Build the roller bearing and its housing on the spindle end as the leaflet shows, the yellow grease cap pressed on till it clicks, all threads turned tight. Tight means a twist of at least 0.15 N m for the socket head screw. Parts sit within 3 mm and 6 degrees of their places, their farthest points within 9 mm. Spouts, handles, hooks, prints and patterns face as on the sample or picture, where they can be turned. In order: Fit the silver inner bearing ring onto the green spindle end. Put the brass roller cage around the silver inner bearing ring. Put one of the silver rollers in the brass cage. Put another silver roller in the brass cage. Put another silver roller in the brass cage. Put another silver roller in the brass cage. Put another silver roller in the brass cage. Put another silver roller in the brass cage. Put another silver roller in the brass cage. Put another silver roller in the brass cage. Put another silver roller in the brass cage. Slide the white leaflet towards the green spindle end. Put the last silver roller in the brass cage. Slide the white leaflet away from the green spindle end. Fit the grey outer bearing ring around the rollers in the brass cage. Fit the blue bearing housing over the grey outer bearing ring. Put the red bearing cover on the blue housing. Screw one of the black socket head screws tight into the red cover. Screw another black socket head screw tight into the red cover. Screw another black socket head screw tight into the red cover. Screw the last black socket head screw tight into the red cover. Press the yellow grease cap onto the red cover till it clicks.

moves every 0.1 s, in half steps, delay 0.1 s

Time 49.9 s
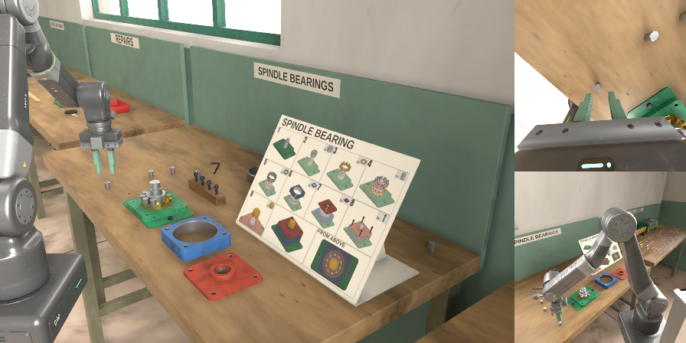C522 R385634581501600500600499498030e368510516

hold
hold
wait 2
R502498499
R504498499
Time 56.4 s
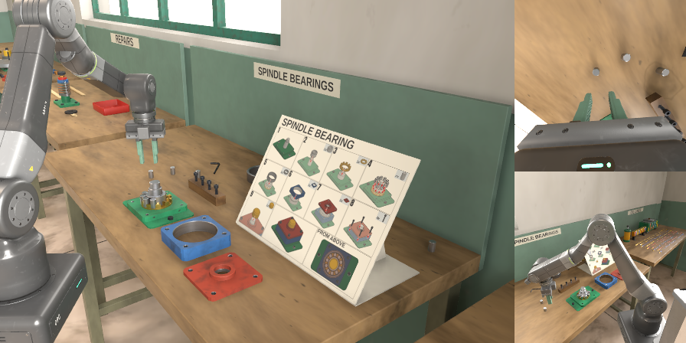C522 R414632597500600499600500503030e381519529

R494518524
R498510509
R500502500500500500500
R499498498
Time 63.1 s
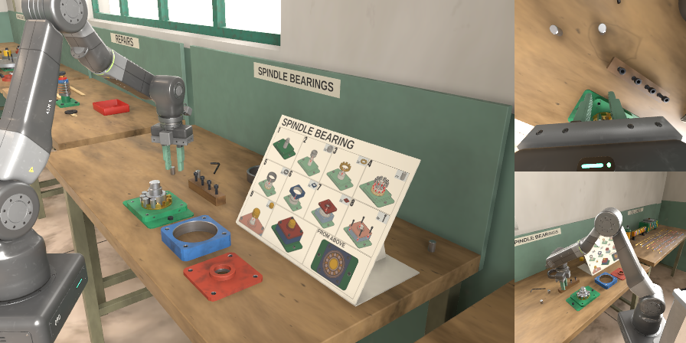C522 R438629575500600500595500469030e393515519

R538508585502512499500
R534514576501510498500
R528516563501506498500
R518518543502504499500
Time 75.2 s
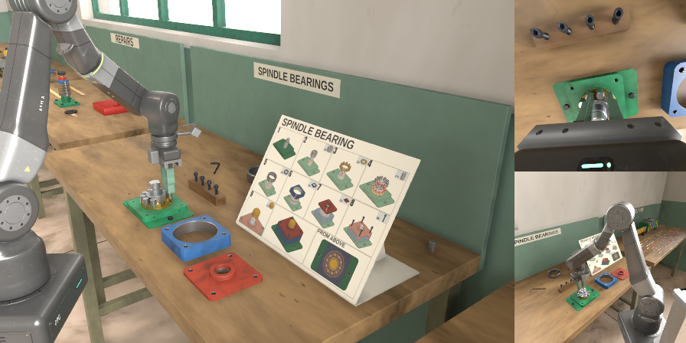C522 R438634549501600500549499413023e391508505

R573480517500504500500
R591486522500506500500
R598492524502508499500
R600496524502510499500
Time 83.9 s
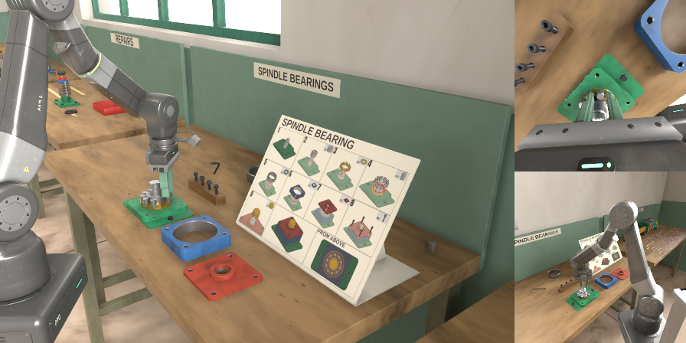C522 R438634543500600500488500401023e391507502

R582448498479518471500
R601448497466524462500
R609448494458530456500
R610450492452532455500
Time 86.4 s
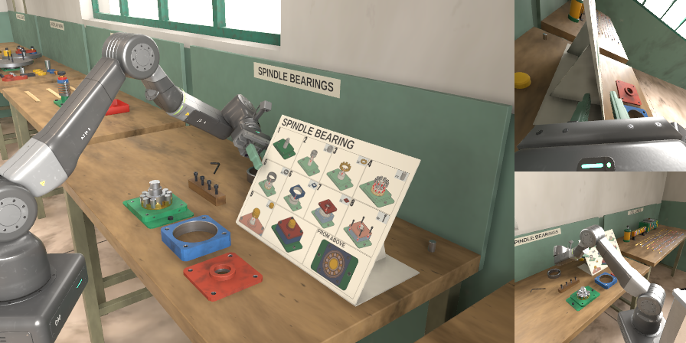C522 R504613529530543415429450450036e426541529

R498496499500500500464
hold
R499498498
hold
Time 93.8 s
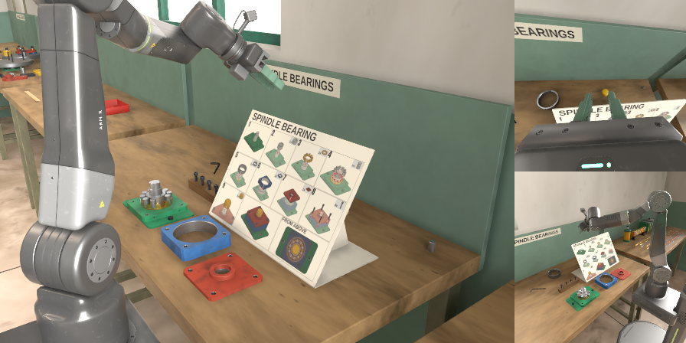C522 R511562536570566528553480418030e430501442

R575516456505460517500
R571516457502460516500
R573518457500460516500
R576518454500462516500
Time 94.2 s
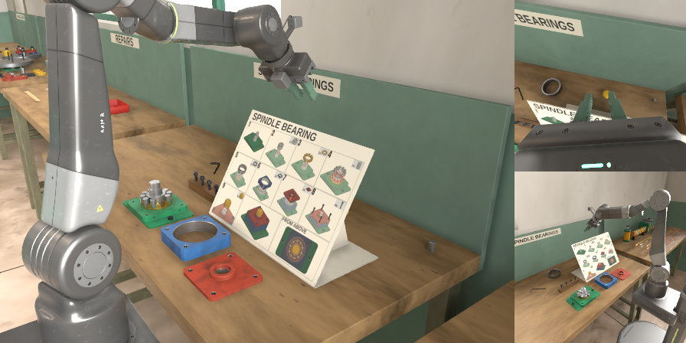C522 R530567525545573551580493440030e435500437

R580518453500468515500
R582516450500480508500
R583516448499490502500
R585516447
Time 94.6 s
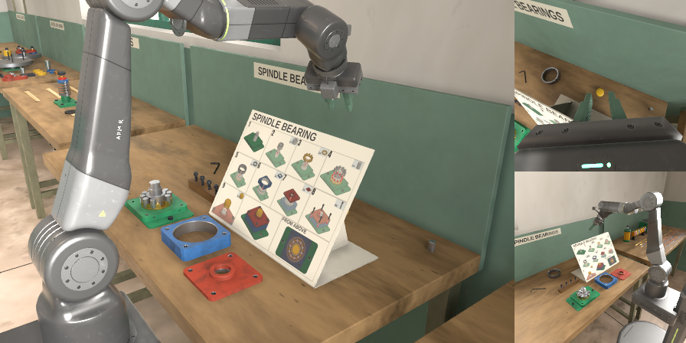C522 R547570516528576558590500457030e449503440

R587518446500500500500
R587518446
R585526447
R580540451
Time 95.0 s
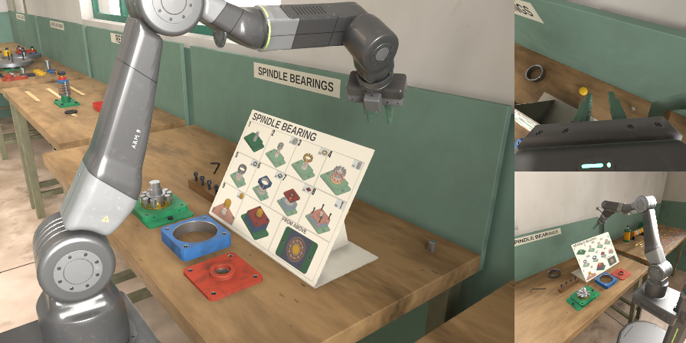C522 R569575503527577559591501458030e464509441

R572556455
R565568459
R558576463
R550582469
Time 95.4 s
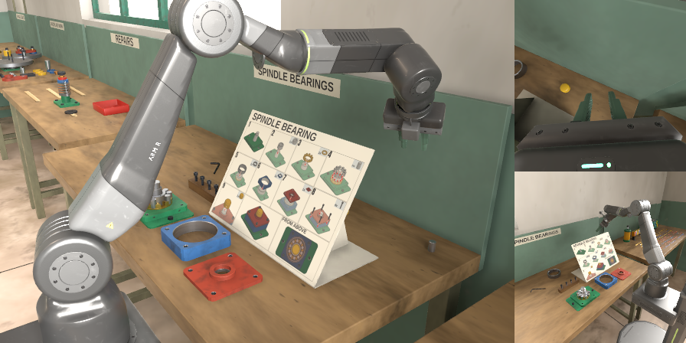C522 R585589493527577559591501458030e479517441

R540588474
R535592478
R528596482
R523600485
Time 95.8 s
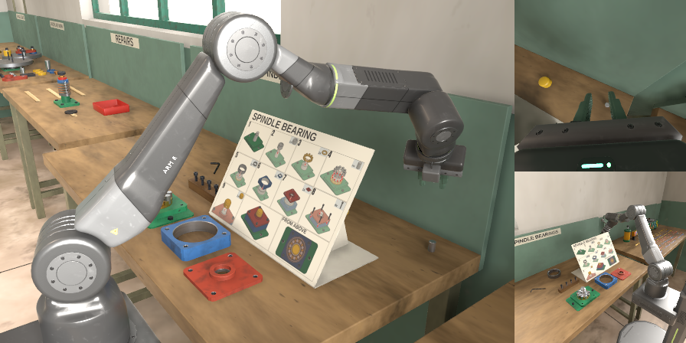C522 R595609488527576559591500458030e492526441

R516596489
R509588493
R503570495
R499548498
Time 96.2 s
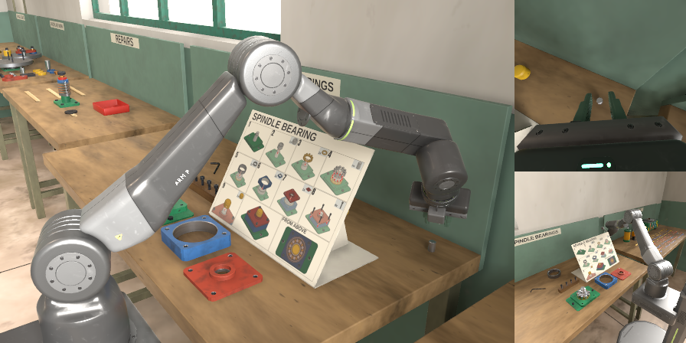C522 R598628486527576559591500458030e501536442

R498526499
hold
hold
hold
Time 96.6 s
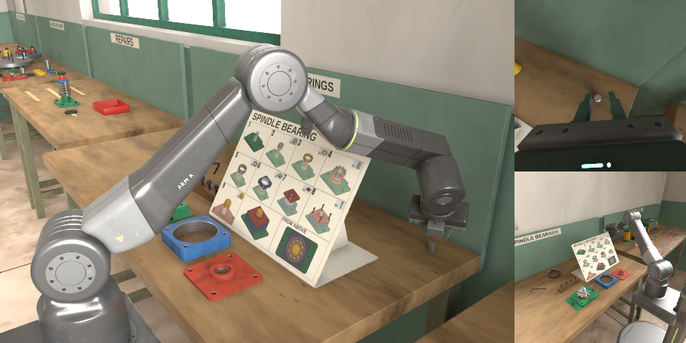C522 R598635485527576559591500458030e504539442

hold
R496498501
R495496504
R495496504
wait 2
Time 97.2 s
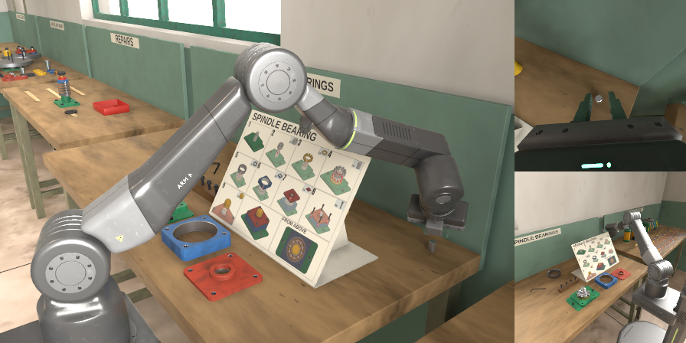C522 R598635486527577558591500458030e504539442

R495510504
R492520508
R493522506
R496520501
R498520501
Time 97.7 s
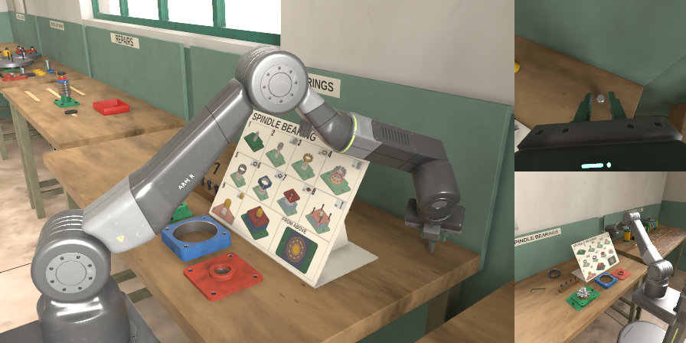C522 R597639487527577558591500458030e504540443

R498518501
hold
hold
hold
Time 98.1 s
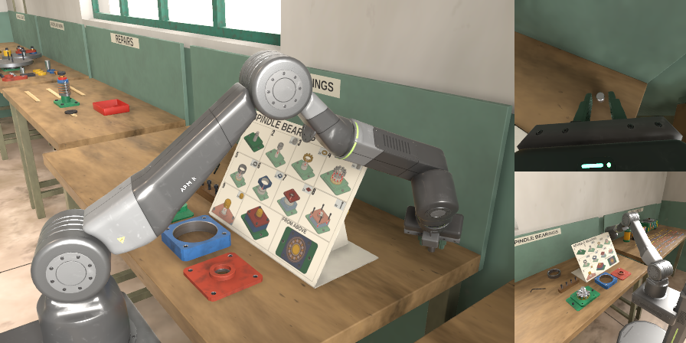C522 R597642487527577559591500458030e506542443

R498500501500500500470
hold
hold
hold
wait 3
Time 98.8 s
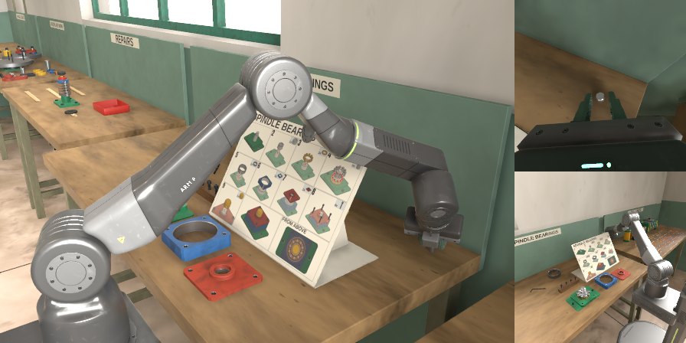C522 R597643487527577559591500458030e506542443

hold
hold
hold
R496488499
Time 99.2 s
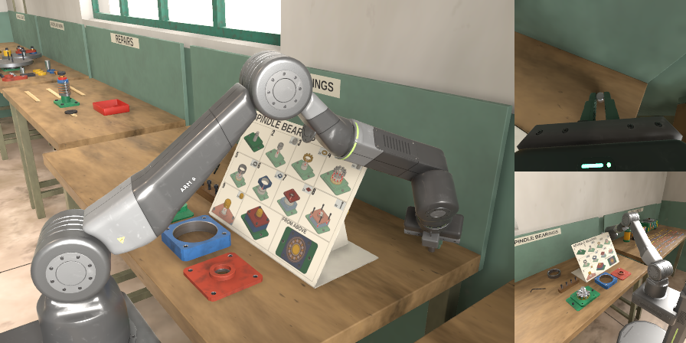C522 R597643487527577559591500458014e506542444

R495470497
R488448487
R472432466
R454430447500496500500
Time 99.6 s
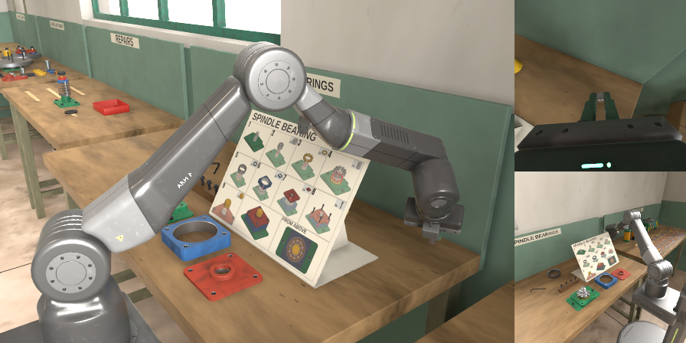C522 R595635485527576559591500458014e503538442

R442438435500492500500
R433450432500490500500
R424462430500488500500
R416472432500484500500
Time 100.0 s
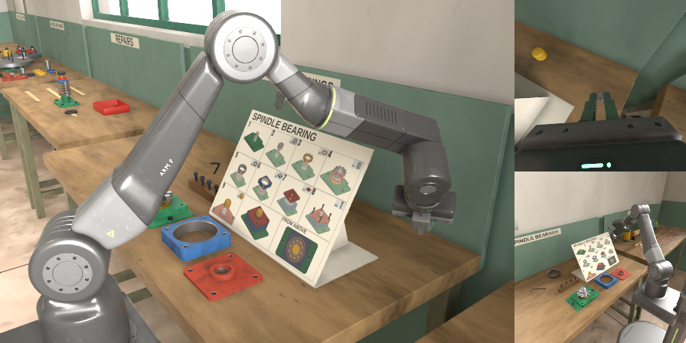C522 R583622470524576560593500463014e492525434

R410480438500482500500
R404484446501482502500
R398486454499480502500
R395488465498480501500
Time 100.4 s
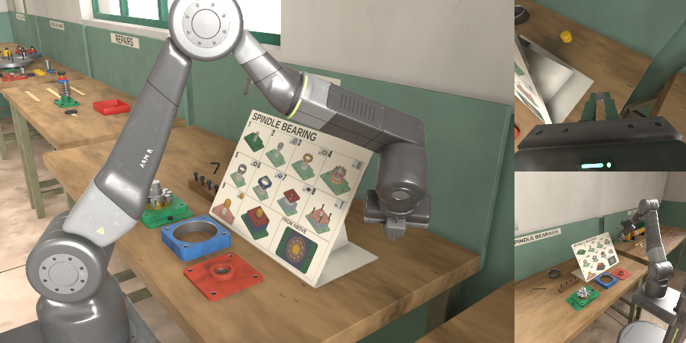C522 R565618458517576563596500473014e481516425

R391488481500480500500
R386488495501482502500
R386488509500482500500
R388488523500480500500
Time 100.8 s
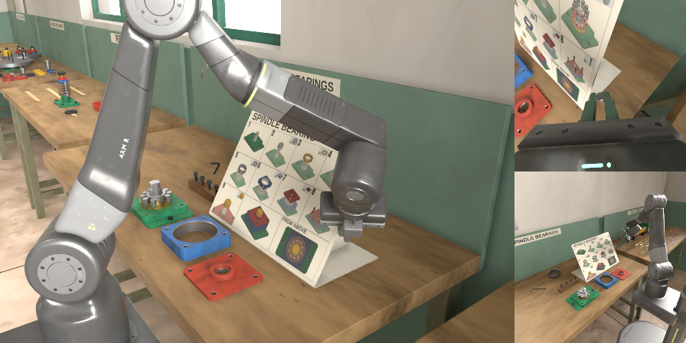C522 R539616453507576564599500489014e468508422

R392488537499480502500
R398488545499480502500
R403488554500480500500
R407488561502482499500
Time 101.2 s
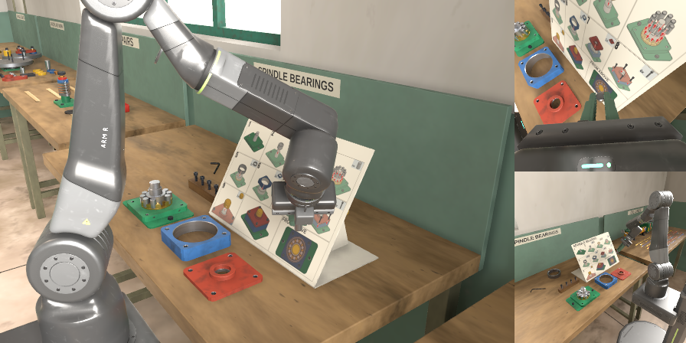C522 R516613462498577564600500503014e452502424

R411488567500482500500
R414488572500482500500
R419488575501480502500
R422488576501480502500
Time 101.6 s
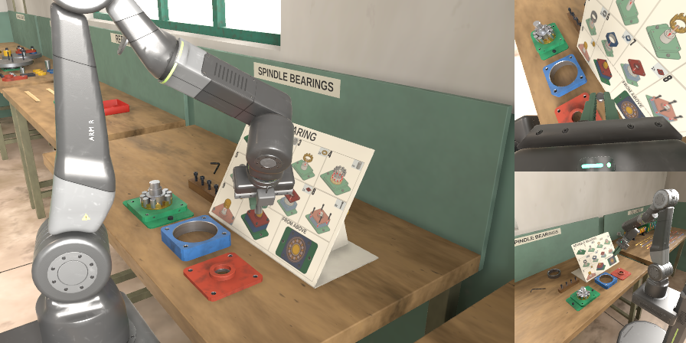C522 R496611477489577563598500517014e439499426

R422488578502482499500
R422488578502482499500
R424488577501482502500
R424488577501482502500
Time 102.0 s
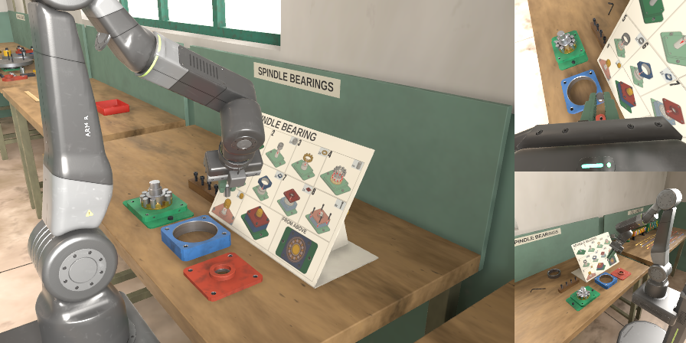C522 R479609494480577561595500531014e431499426

R424486577502482499500
R424486577502482499500
R424488577501482502500
R424494577501482502500
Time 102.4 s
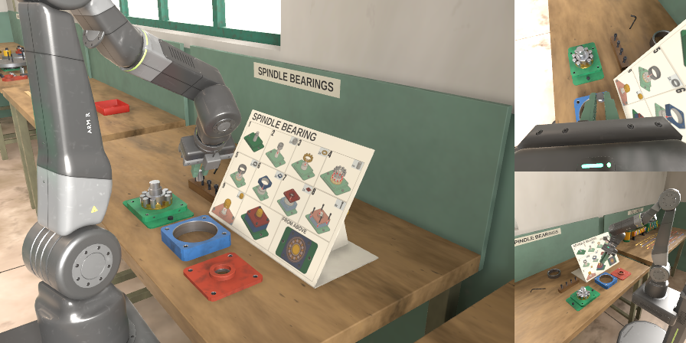C522 R464606509473577558590500543014e428498427

R424500577502484499500
R427508579502486499500
R426518577501488502500
R435532570501492502500
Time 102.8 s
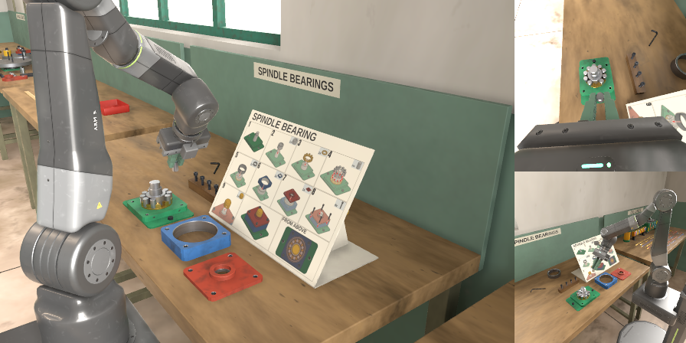C522 R445607528465577554584500555014e429499435

R446546559
R462550542502498499500
R481542522
R496528507
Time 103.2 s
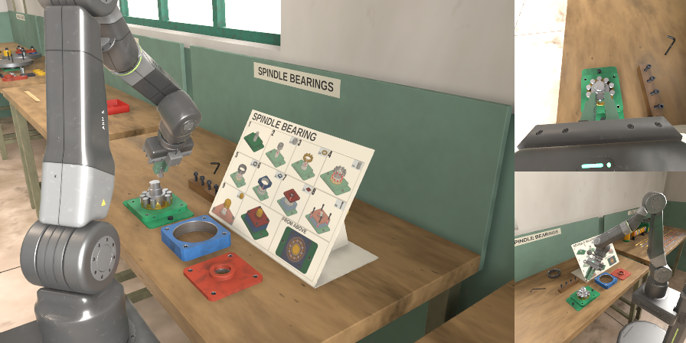C522 R435616539463577553582500557014e430502448

R500512500
hold
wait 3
R501498498
R503498497
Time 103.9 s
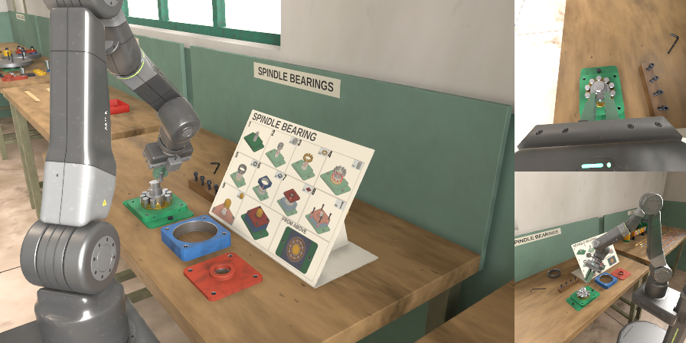C522 R434619540463576553582500557014e431503452

hold
hold
hold
R499508496
R499518496
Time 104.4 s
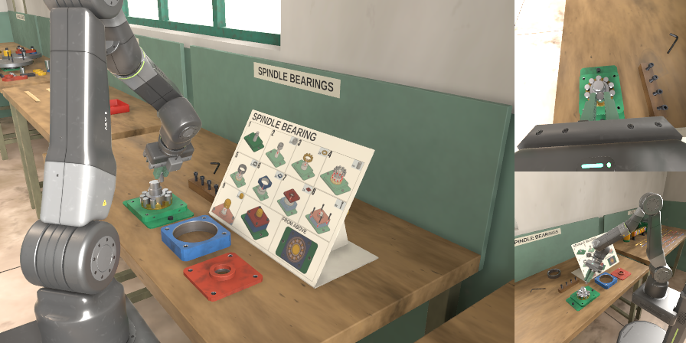C522 R434620540463576553582500557014e431503452

R501520496
R501518496498500501500
R499520496
R499520498
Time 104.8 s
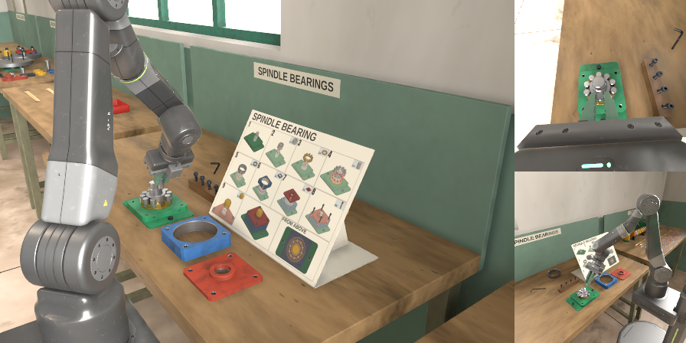C522 R434624539463577553582500557014e432504455

R499518496
R499518496
R499516498
R501512498
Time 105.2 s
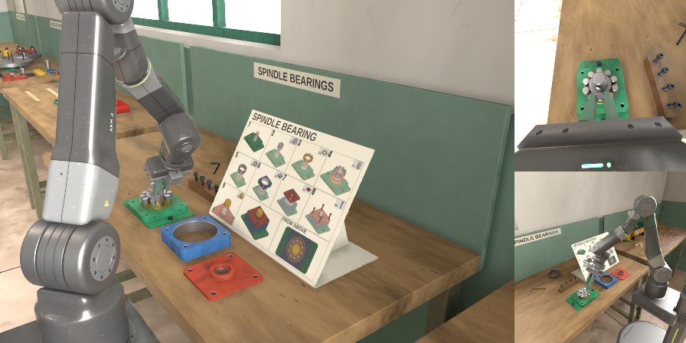C522 R434629539463577552582500557014e433506459

R501506498
hold
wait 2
R498500499501502502500
R498510499
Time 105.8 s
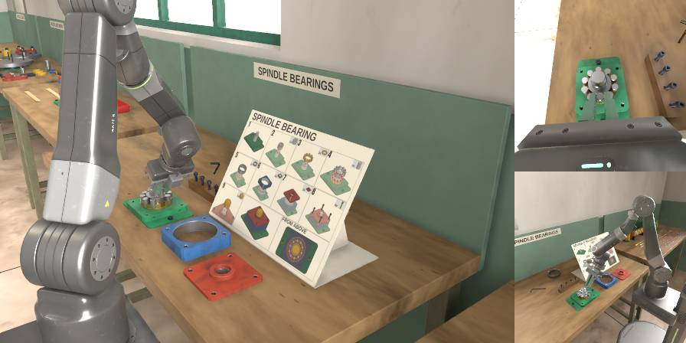C522 R434630539463577552582500557014e434507461

R499520498
R501522498
R501520498500500500510
R499512496
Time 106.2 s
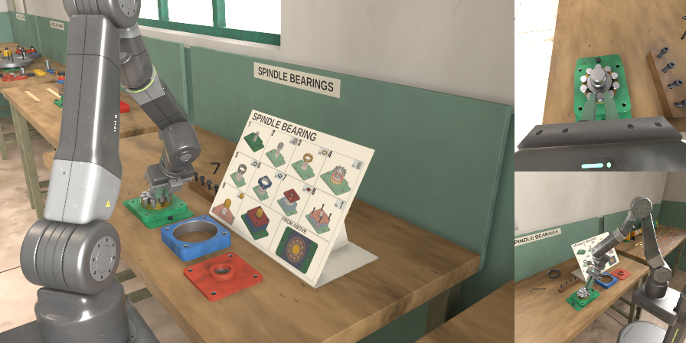C522 R434634539463576553582501557014e435508464

hold
R499498498
hold
hold
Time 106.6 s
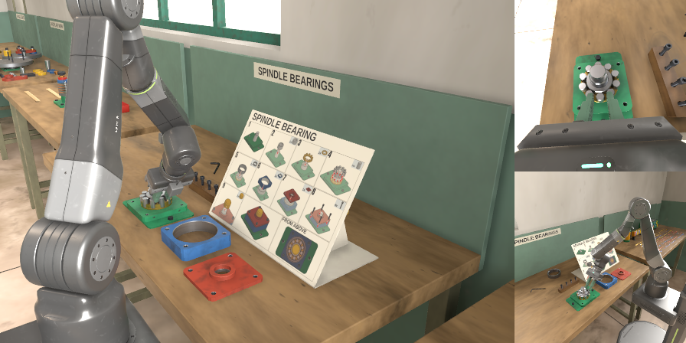C522 R434636539463576553582501557024e435509465

hold
hold
R501474498
R501450498
R499442496
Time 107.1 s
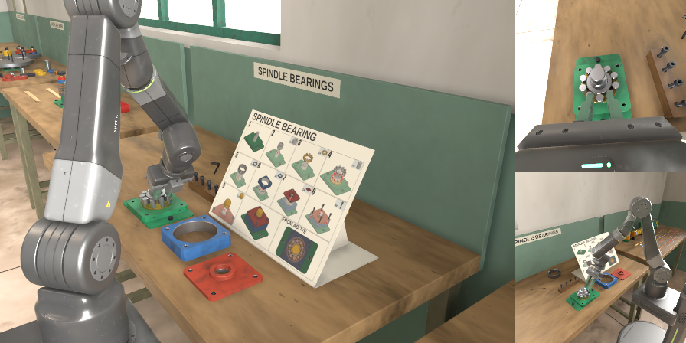C522 R434632539463576553582501557024e435508463

R499442498
R500442500
R499446498
R499468498
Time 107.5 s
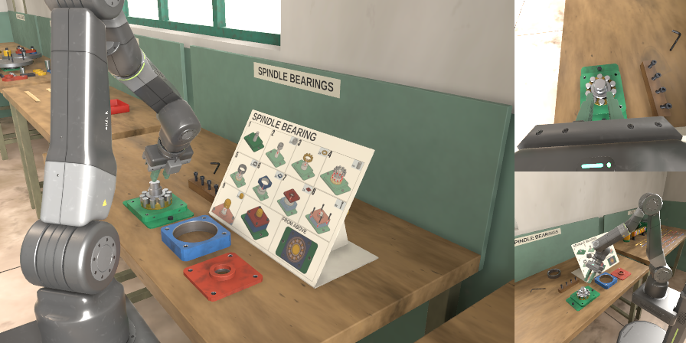C522 R434619539463577553582501557024e431504453

R499490498
hold
hold
R501498498
R501490498e500490500
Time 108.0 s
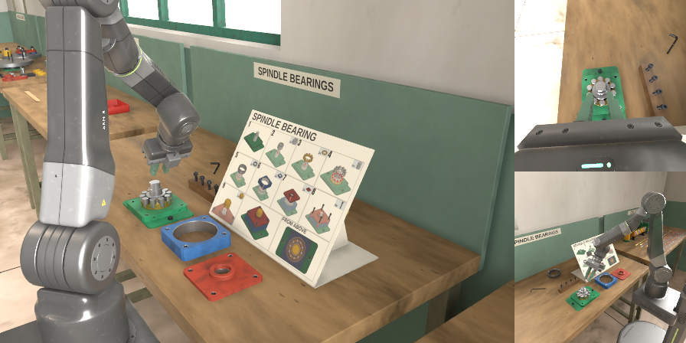C522 R434617539463577553582501557024e430503450

R499474498e500474500
R499458498e499462498
R499450498e498458494
R499450498e498458494
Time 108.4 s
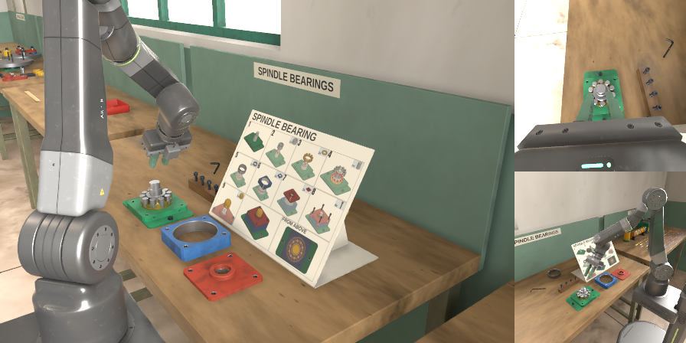C522 R434611539463576553582501557024e430498449

R499456498e499460498
R499462498e501462502
R502468499e502462508
R501480498e503472512
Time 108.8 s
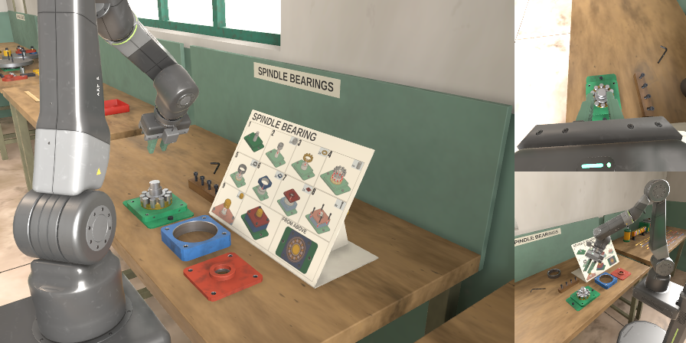C522 R434600539463576553582501557024e429488448

R499494498
hold
hold
hold
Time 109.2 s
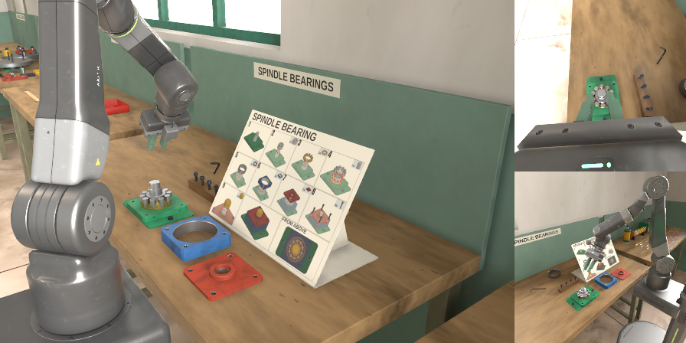C522 R434599539463577553582501557024e430485450

hold
B500505500
B500516500
B500530500
B500543500
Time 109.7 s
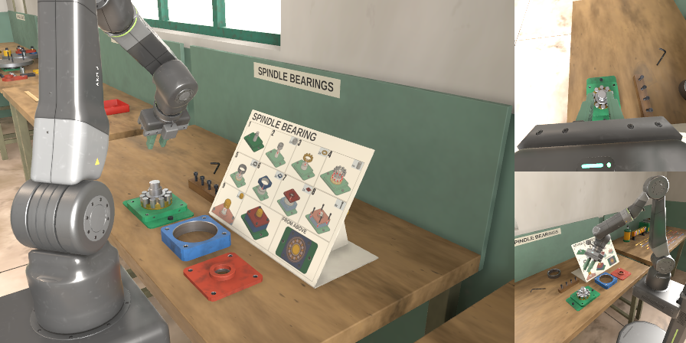C522 R433599540463576553582501557024e428485452

B501552500
B501557499
B501557499
B500553500
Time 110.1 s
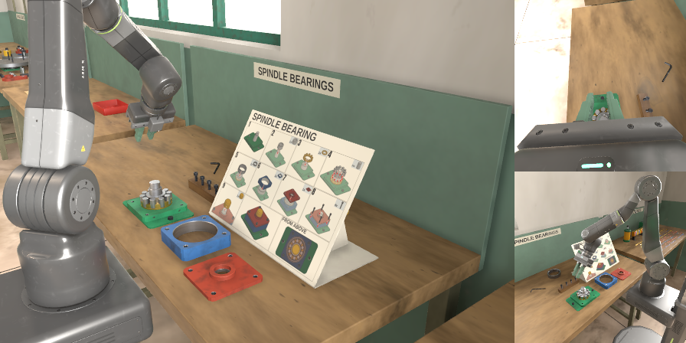C522 R420599559463576553582501557024e416485470

B500546500
B500535500
B501521500
hold
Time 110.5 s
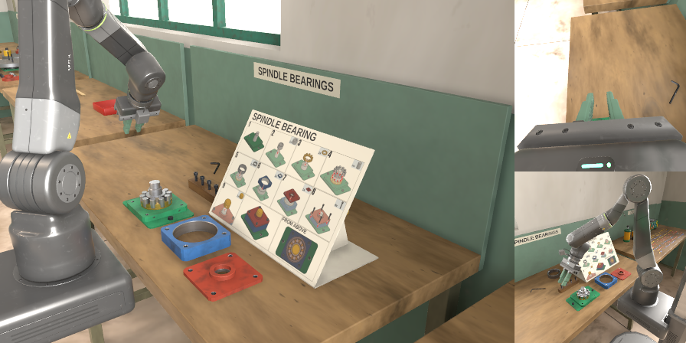C522 R408599577463577553582501557024e405485487

hold
hold
hold
hold
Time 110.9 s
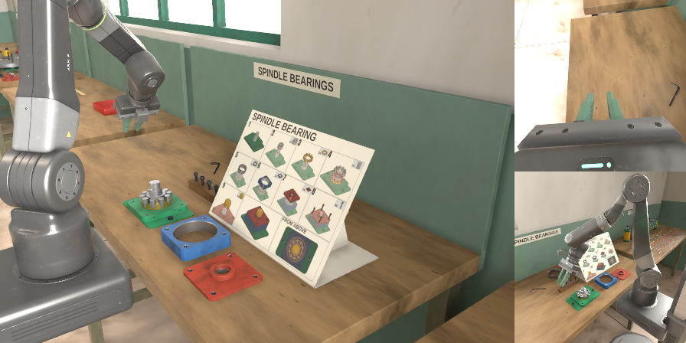C522 R408599577463576553583501556024e404485488

hold
R501498498
hold
hold
R501480498500502500512
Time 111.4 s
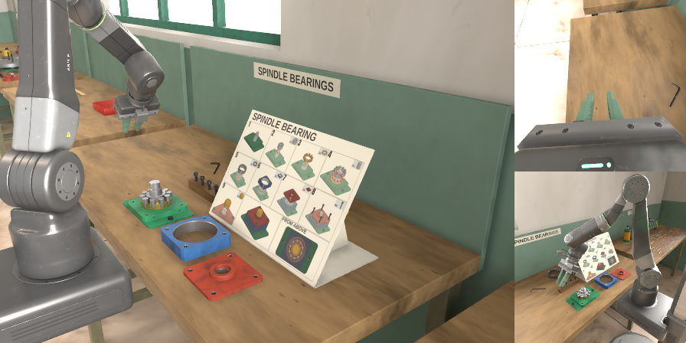C522 R408599578463576553582501557024e404485489

R506458498502504499500
R513432496504514499500
R526414497503526497500
R542416494507542494500
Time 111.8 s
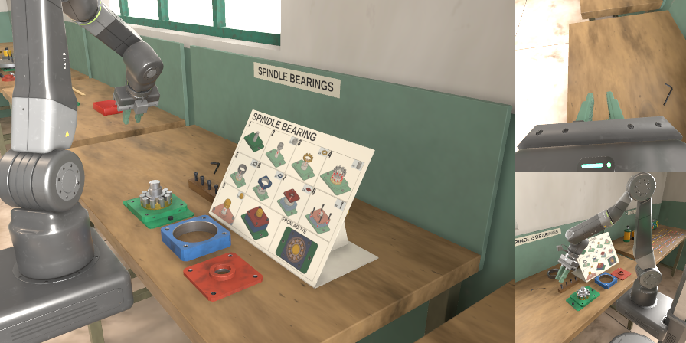C522 R409591578466576555585500552030e402483481

R555426495509556493500
R551444496509554493500
R545464496508546492500
R540476495506542492500
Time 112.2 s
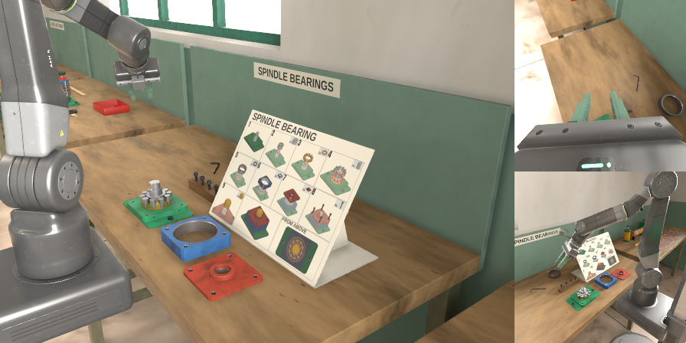C522 R420574577492574567598494518036e397480464

R538476495504540493500
R538480494504540493500
R540484493504540493500
R540486493504538493500
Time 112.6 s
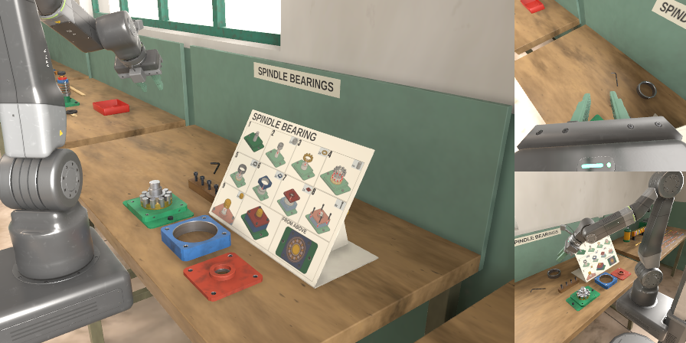C522 R428569576517571568598488487036e396480460

R543486492504542491500
R556486486503556489500
R570488482502570485500
R575494479500576484500
